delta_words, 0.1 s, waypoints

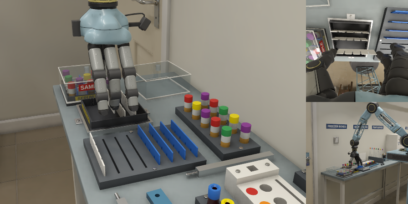R -100 285 716, 0 100 -2, 35 -2 -94, 117, tips 0 -72 176, 30 101 173, 0 68 178, -30 100 173. Camera 370, 1 41 91, 100 -1 0

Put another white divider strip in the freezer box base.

R left 3 down 2 away 19 tipleft 1 close 15t500505501i500500500m500490501r500500500
